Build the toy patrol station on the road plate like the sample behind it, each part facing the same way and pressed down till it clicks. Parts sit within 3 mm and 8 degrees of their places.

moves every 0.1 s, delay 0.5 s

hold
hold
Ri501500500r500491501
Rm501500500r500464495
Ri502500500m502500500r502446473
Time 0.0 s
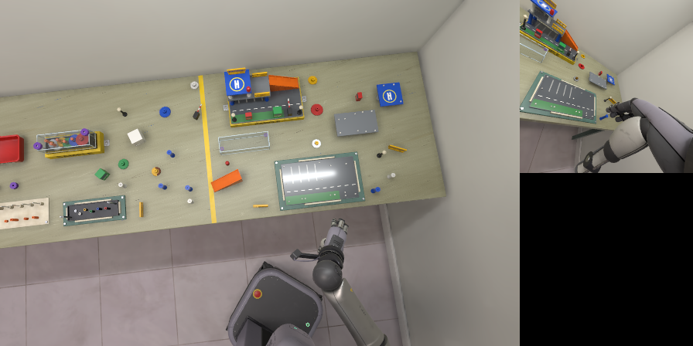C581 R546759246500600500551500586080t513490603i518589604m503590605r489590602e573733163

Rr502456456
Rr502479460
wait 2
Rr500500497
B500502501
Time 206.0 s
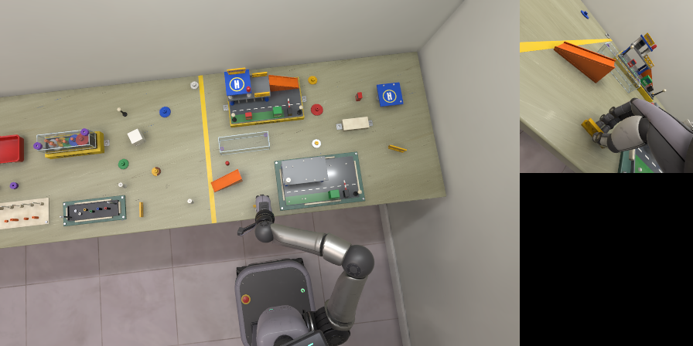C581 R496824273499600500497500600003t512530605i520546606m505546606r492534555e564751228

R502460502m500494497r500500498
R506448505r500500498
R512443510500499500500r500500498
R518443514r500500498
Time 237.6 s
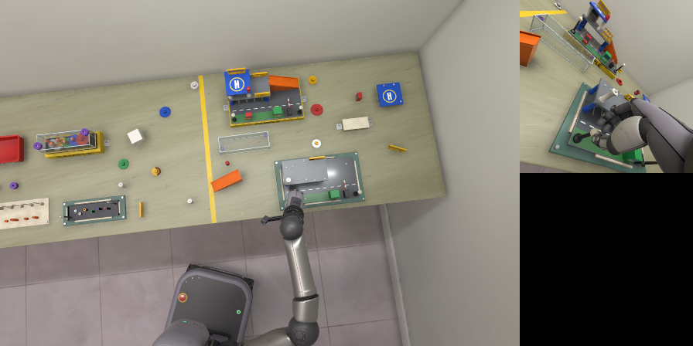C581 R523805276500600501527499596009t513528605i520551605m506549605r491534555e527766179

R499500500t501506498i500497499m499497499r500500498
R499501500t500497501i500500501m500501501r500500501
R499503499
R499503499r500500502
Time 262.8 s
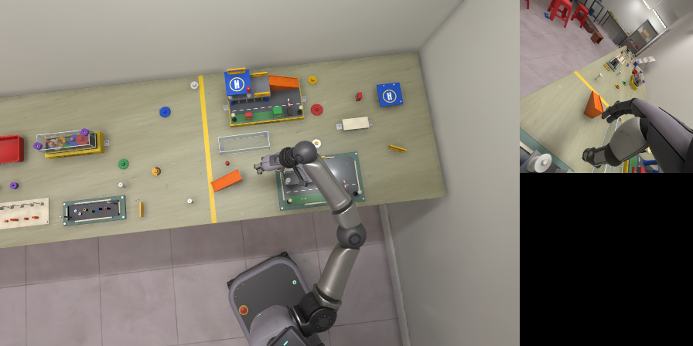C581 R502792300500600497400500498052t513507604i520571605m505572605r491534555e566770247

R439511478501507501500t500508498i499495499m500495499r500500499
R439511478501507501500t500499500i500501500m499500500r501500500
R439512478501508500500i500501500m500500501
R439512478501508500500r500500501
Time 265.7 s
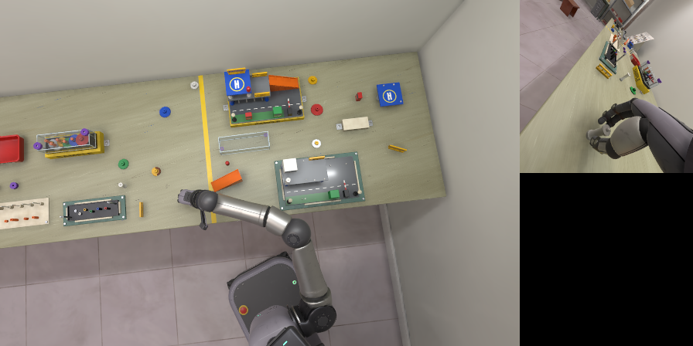C581 R431822277500600500404500527016t513524604i520555605m505551605r492534556e523767248

Rm500501500
Ri500496500
Ri500496500
Ri500496500
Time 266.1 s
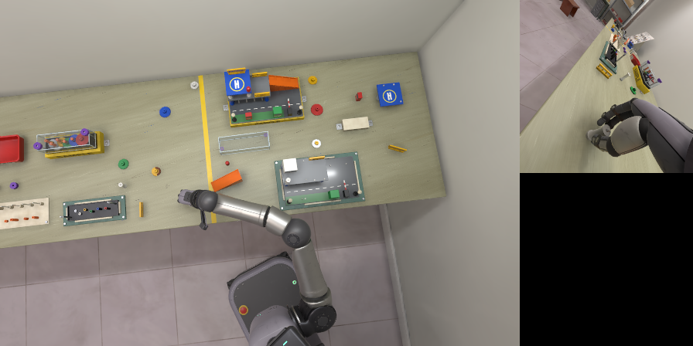C581 R431822277500600500404500527010t513527604i520552605m505547605r492534556e523767248

Ri500496500
Ri500496500
Rt501505499i499499499m500497498
Rt501508498i499499499m500496498r500500498
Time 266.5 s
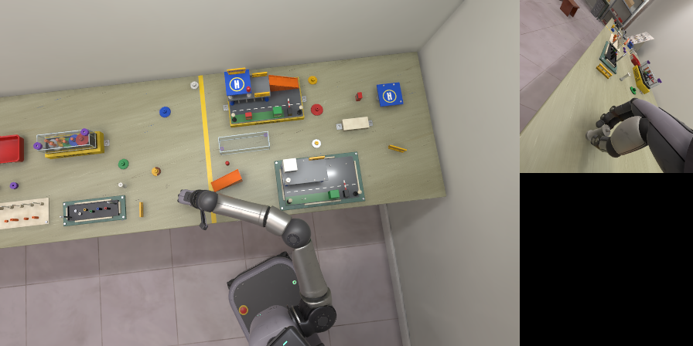C581 R431822277500600500404500527009t513525604i520547605m505547606r492534556e523767248

Rt501506499i499500499m500497499
Rt500506499i499498499r500500497
Rt500506499i499496499m499497499
Rt500507498m499496498r500500498
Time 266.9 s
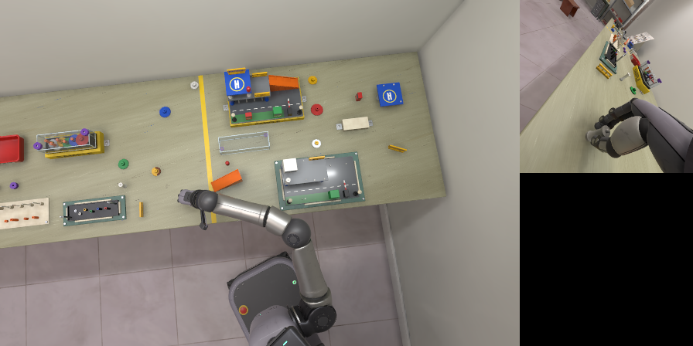C581 R431821277500600500404500527008t512525604i520544606m505547606r492534556e523767248

Rr500500498
Rt501508498i499496498m500495498r500500498
Rr500500498
R501497499
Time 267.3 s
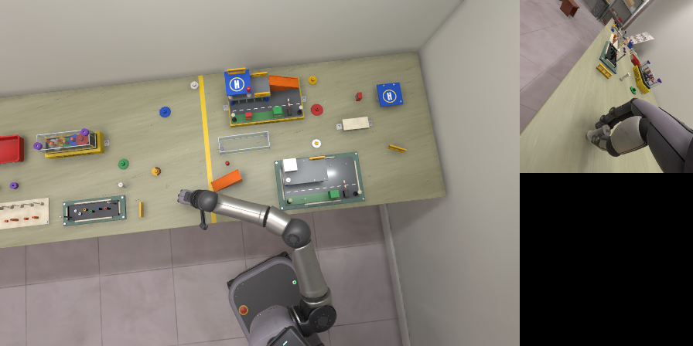C581 R431822277500600500404500527006t513527604i520546605m505546605r492534553e523767248

R503488500500501500500t500508498m500496499r500501498
R508477502500502500500
R522468507500505500500e521486499
R536465512501508500500e534483499
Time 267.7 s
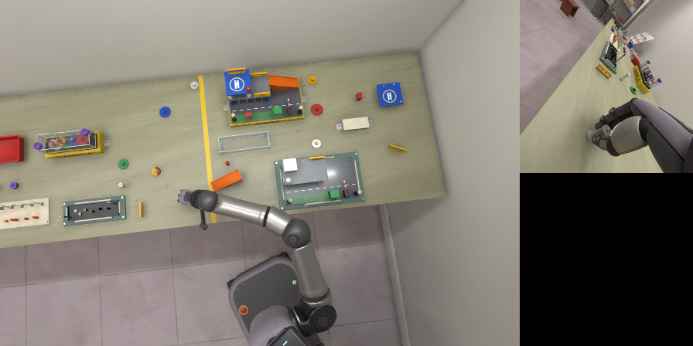C581 R431822277500600500404500527005t513527604i519545605m505545605r492534551e523767248

R549468516501510500500i500496499r500501499
R554472518501511500500
R557475519500512500500
R558477519500513500500
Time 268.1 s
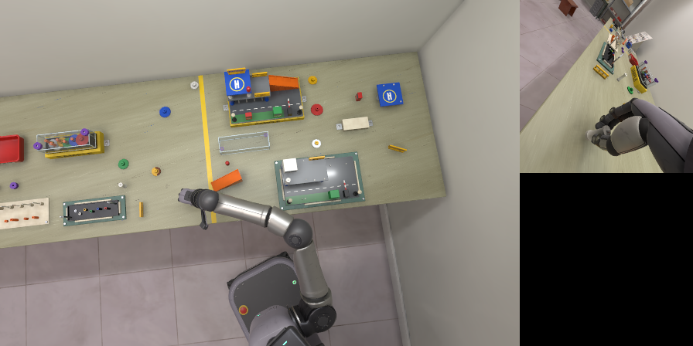C581 R434815278500600500404500529005t513527604i519545605m506545606r492535549e526764247

R558479519500513500500e546494492
R558480519501513499500e544498491
R558480520501513499500
R558480520501513500500
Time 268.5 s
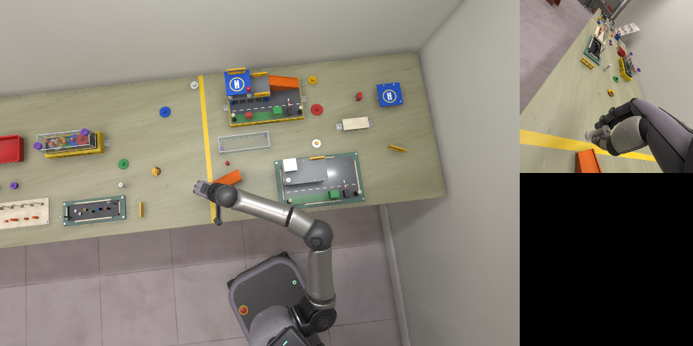C581 R452805284499600501409499542005t513527604i520545605m506545606r492536548e543758246

R558480519500512500500i499497499m499495497
R558479519500512500500
R557479520501512499500
R557480520501513499500r500500499e527507489
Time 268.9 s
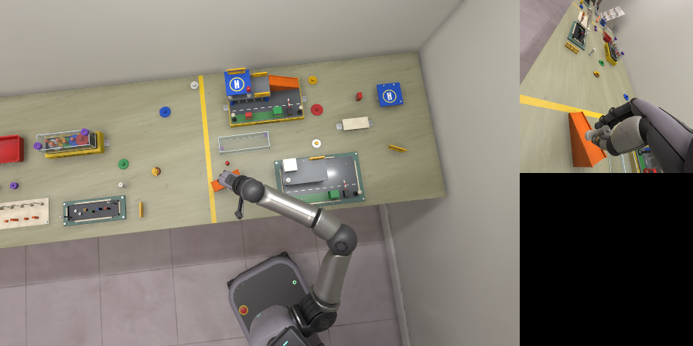C581 R471798291499600502416499554005t513527604i520545605m506545606r492536548e555757243

R558481520501513499500e525508490
R558482520500513500500e523509491
R559485520501513500500e521509491
R558493520501513499500e519511492
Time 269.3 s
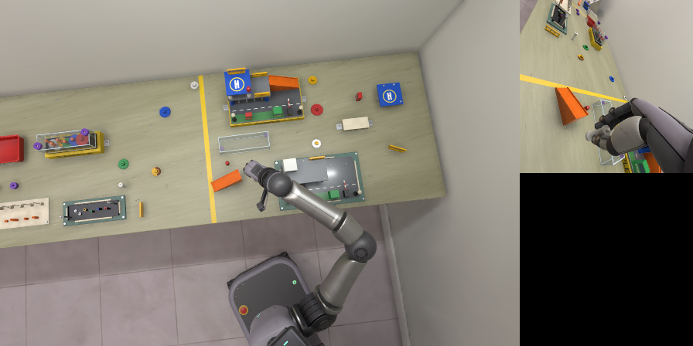C581 R492791298499600502425498567004t513527604i520545605m505545605r492536548e569757239

R554508518501512499500
R547523516500511499500
R532532511
R516533505500504500500
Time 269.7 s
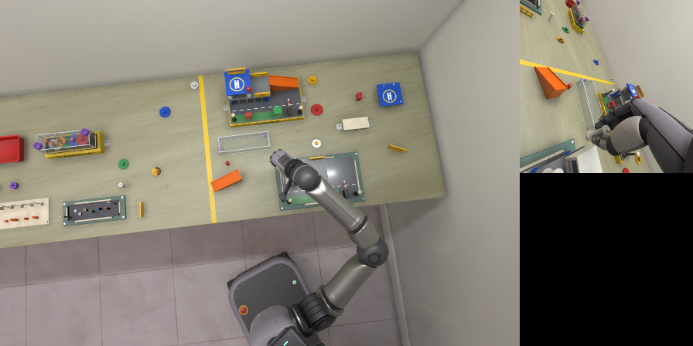C581 R516784306500600503439497579004t513527604i520545605m505545605r492536547e580761234

R505526501
R500519500
R500511500
R499507499
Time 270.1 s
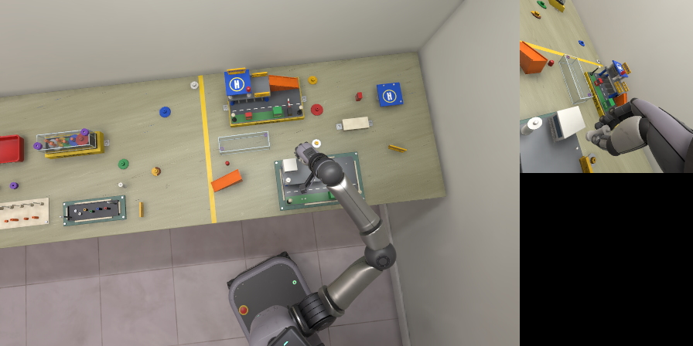C581 R534790312501600504450497586004t513527604i520545605m505545605r492536547e587767232

hold
hold
hold
R499500499t499508498m500496498
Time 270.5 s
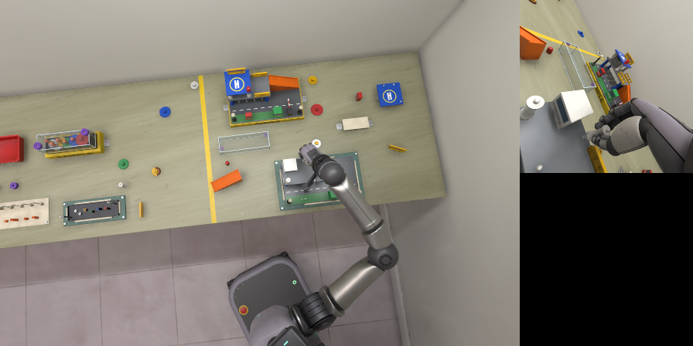C581 R535798313501600504451497587004t513527604i520545605m505545605r492536547e589770231

R499502498500500501500
R499505498
R499506499500500501500
R499505499
R499503499
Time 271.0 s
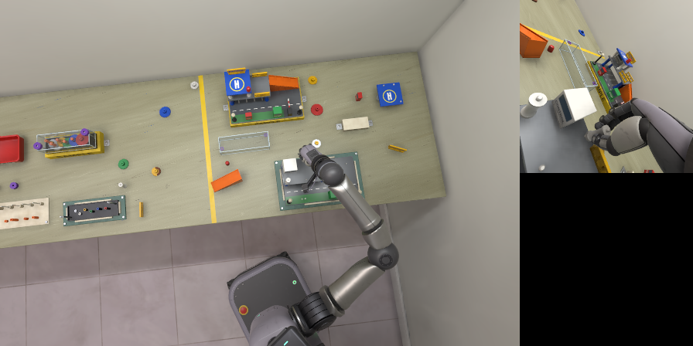C581 R535799312501600504451497587004t513527604i520545605m505545605r492536547e589770231

hold
hold
Rt500510497i499496499m500494498
R500499500t500508498i499497499m500496498
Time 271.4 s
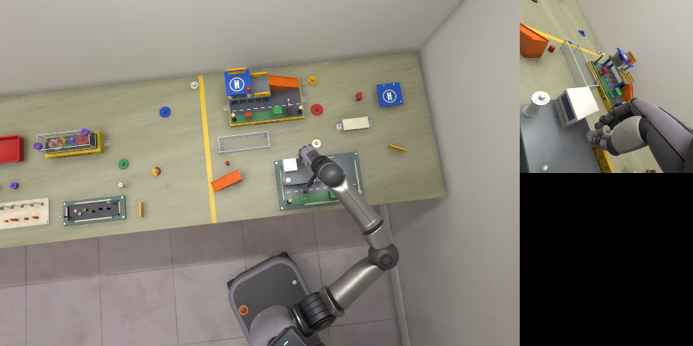C581 R535801312499600503451497587005t512527605i520544605m505545605r492536547e590772231

Rt500503499i500499499m500498499
R499499499t500499500i500501500m500501500
R499499499t500498500i500502500m500502500
Rt500497500i500504500m500503500
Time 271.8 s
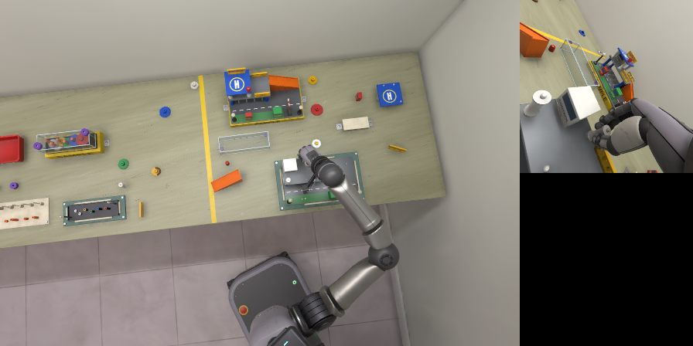C581 R535801312499600504451497587004t512528605i520544605m505545605r492536547e590772231

Rt500496500i500505500m500504500
Rt500493500i500511500m500511500r500499504
Rt501496500m500509500
Rt501498500r500499504
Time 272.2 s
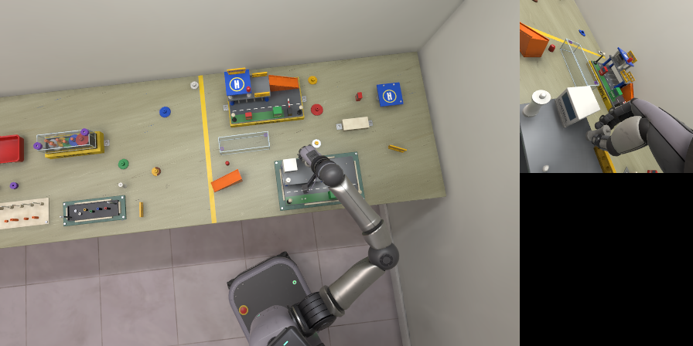C581 R535801312499600503451497587007t512526605i520545605m505546605r492536547e590772231

Rr500499505
R499498499
R500492499498500500500r500499504
R500486498497500499500r500500502
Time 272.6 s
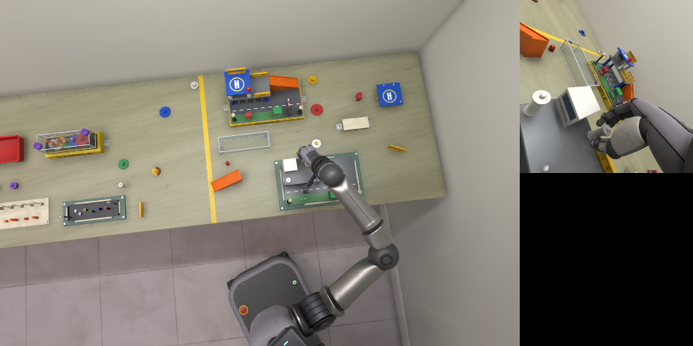C581 R535801312499600503451497587019t512521605i520553605m505554605r492535549e590772231

R500481498
R500481497
R500487498
hold
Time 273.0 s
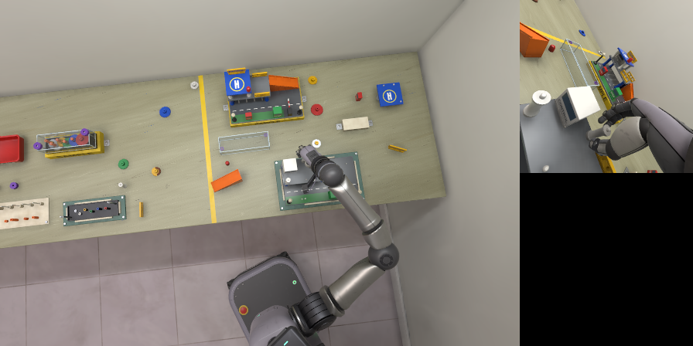C581 R535801312499600503451497587024t513520605i520557605m505557605r492534555e590771231

hold
Rt500505500i500496500m500496500
Rt500506500m500495500
R500499499i500495500m500495500
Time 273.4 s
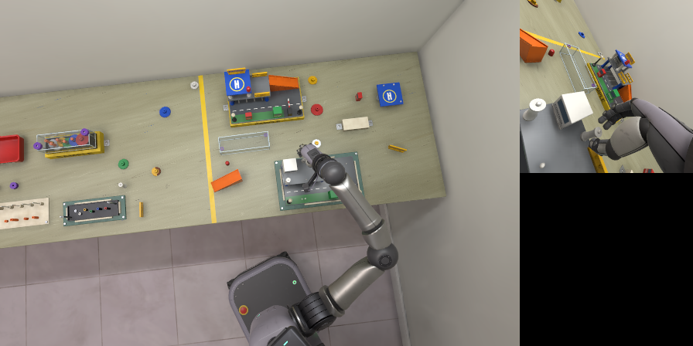C581 R535795311500600501451499587024t513520605i520557605m505557605r492534556e588768231

Rt500505500i500495500m500495500
Rt500505500i500495500m500495500
R499499499t500505500i500495500m500495500
Rt500504499i499498500m500498499
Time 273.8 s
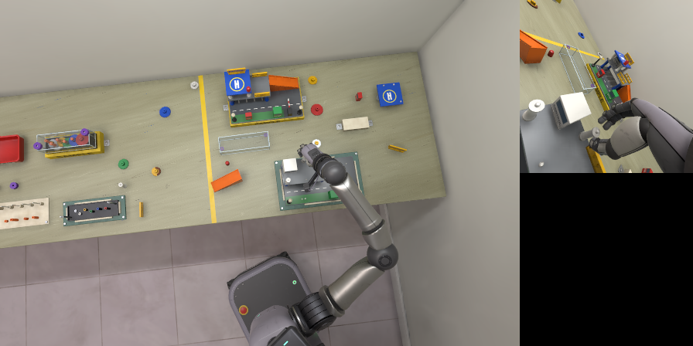C581 R536794312500600501451499587018t513524605i520555605m505555605r492534556e588768231

Rt501508497i499496499m500496498r500500498
Rt500501500i500499500m500499500r500500499
R499501499r500500501
R499502499m500501501r500500501
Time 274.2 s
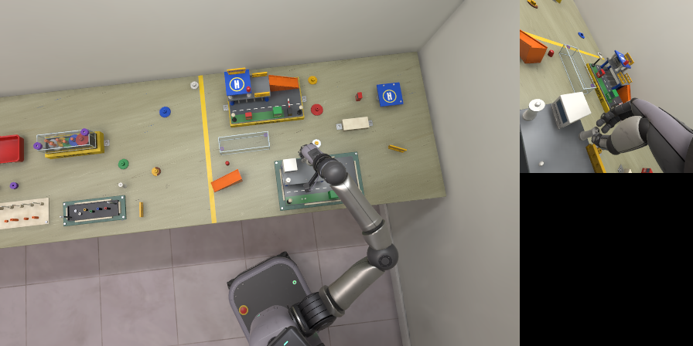C581 R536794311500600501451500587008t513529605i520550605m505550606r492534556e588768231

R500503500
R500503500
R500506500
R500508500
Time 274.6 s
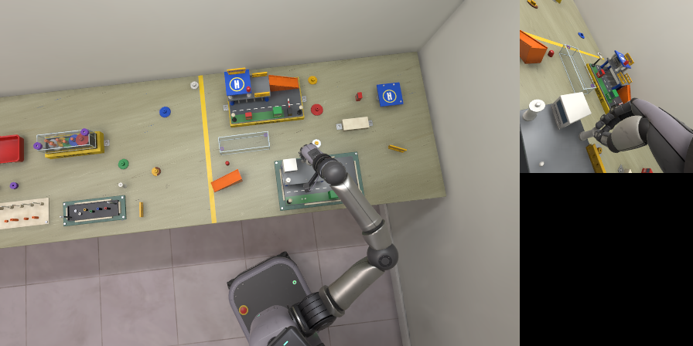C581 R536794311500600501451499587001t513533604i520547605m505547605r492534555e588768231

R501511500
R501513500m500502502
R501514501m500503502
R501515502m500504503
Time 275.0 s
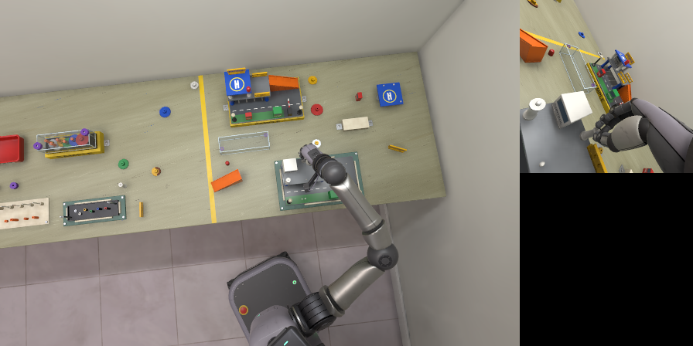C581 R536796312500600501451499587002t513532605i520547605m505546605r492534556e588769231

R502515501
Rm501504504
Rt500499500m501505504
Ri499500500
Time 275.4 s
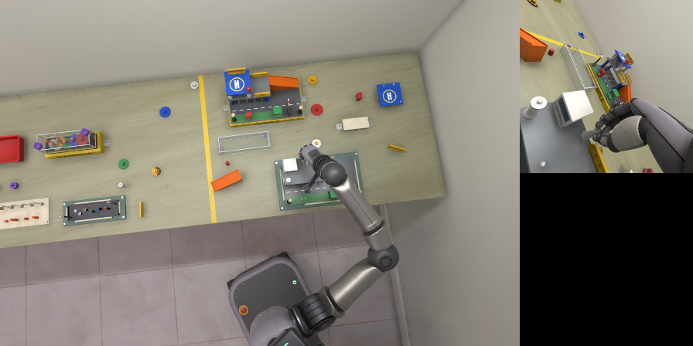C581 R536796312500600502451498587002t513532604i520547605m505545603r492534556e589769231

Rm501506505
R502514500
R501509500m501507505
R500503500t499494501i500505500m500513506
R499501500t499488501i500511500m500520505
R499501500t500486500i500512499m500521504
R499501500t500494500i500507500m500521504
R497499500i500501500m500517503
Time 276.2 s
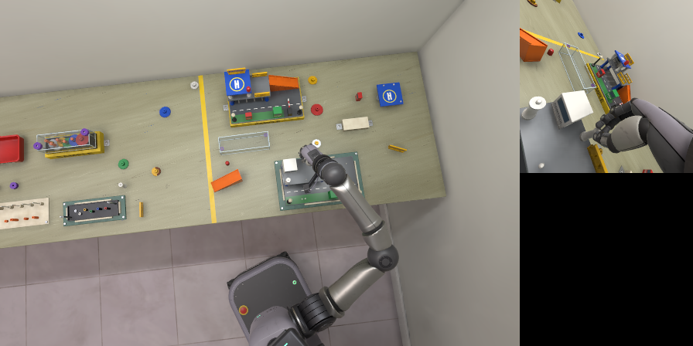C581 R536796312500600503451497587002t513532604i519547605m505545603r492534556e589769231

R494491499t500502500m500513502e496498503
R489482498i500498500m500501500
R473480493500501500500m500491498
R456486489500502500500m500488498
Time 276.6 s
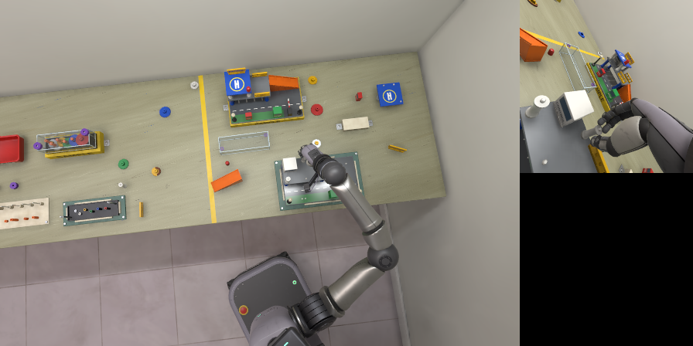C581 R536796312500600501451499587023t512521605i519558605m505555605r492534556e588769231

R444495487500503500500m500492498
R440502486500504500500t500495500i500505500m500501499
R439507485500504500500t500487500i500513500m500512499e470482509
R439510485500503500500t500484500i500515500m500515500e467484510
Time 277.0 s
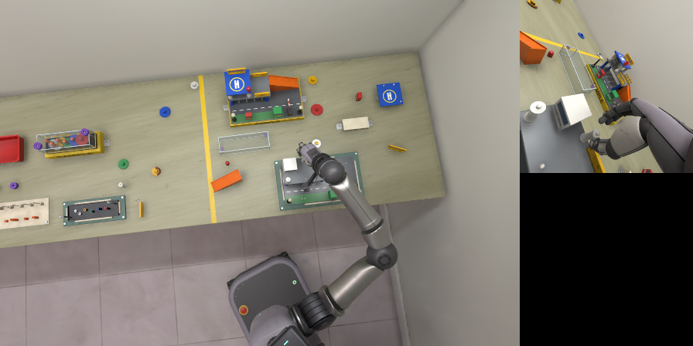C581 R534793312500600501451499587029t512521605i519557605m505569608r492534556e587768232

R439511485500503500500t500488500e464485510
R439511485500503500500
R439512485500503500500
R439512485500503501500
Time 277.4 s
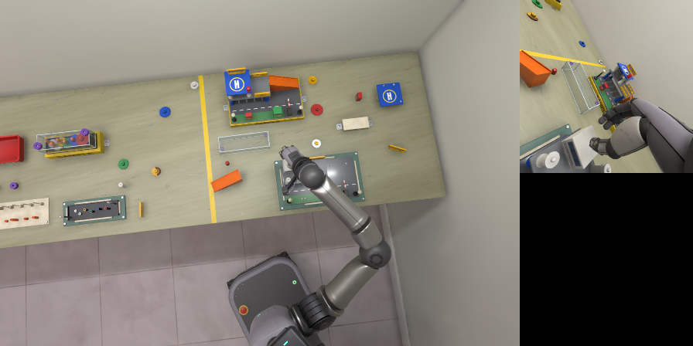C581 R514791307501600501455500589027t512520605i519559605m505560605r492534556e576758235

R441514486500503501500
R445516486500503501500e455497506
R457519489e464502505
R470519492501502500500e475504504
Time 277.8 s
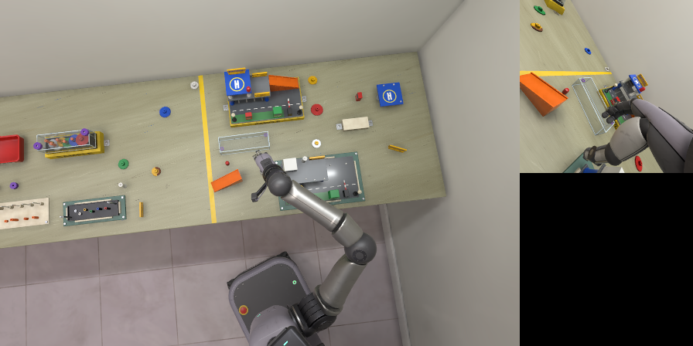C581 R492795302501600500458500591054t512506605i519572605m505573605r492534556e562752238

R484517496e486503503
R493512497
R498508498
R500503499
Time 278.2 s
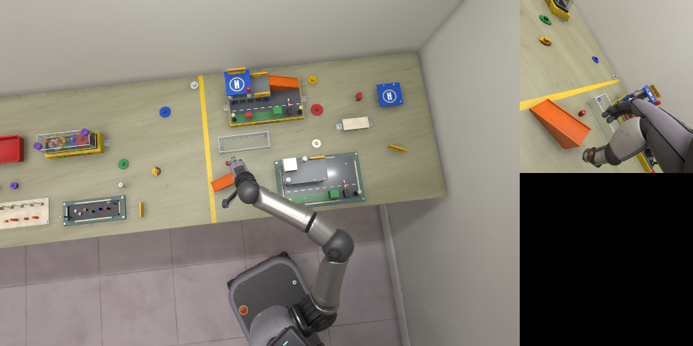C581 R472800298501600500462500592055t512505605i519572605m505573605r492534556e546750240

hold
hold
R500506499
R501515499499499501500
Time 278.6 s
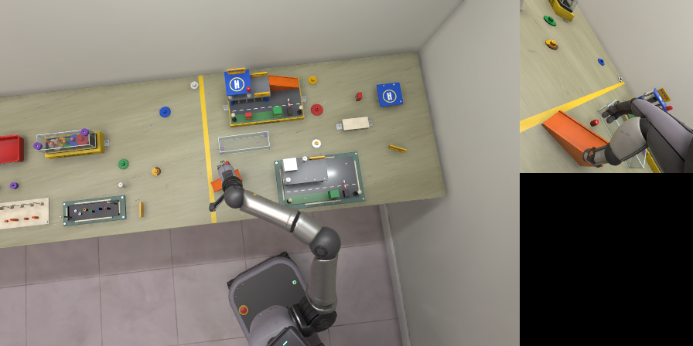C581 R466806297501600501463500593055t512505605i519572605m505573605r492534556e542751241

R501524499
R501529500t500503500i500495500m500496500
R500527499t500504500m500495500
R499522499i500495500m500495500
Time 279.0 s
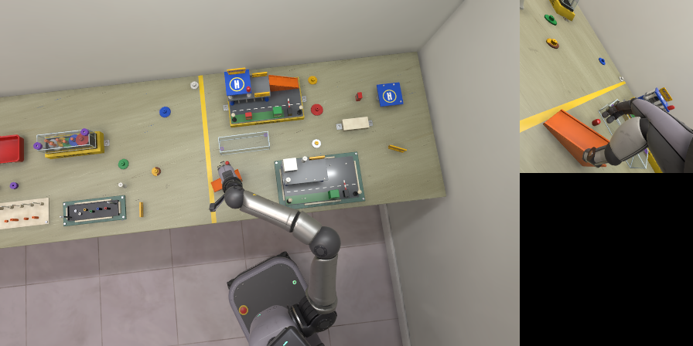C581 R466807297501600501463500593055t512505605i519572605m505573605r492534556e542751241

R499512499t500504500i500495500m500495500
R500506499i500495500m500495500
Rt500504500i500495500m500495500
Rt500504500i500495500m500494500
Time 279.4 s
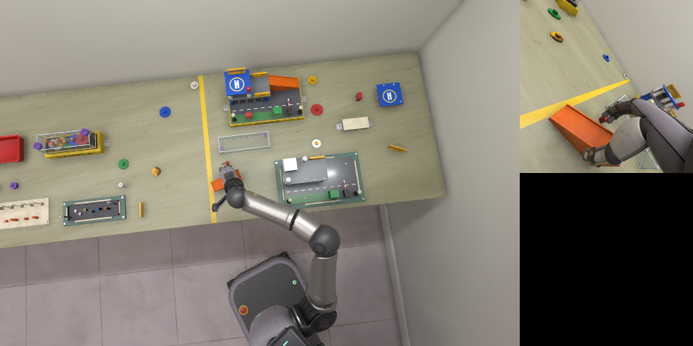C581 R466815297500600500462500593052t512506605i519570605m505571606r492534556e542753242

Rt500504500i500495500m500495500
Rt500499500i501500500m500497500
Rt501506499i500498500m500498499
Rt501513498i500496499m500496498r500500497
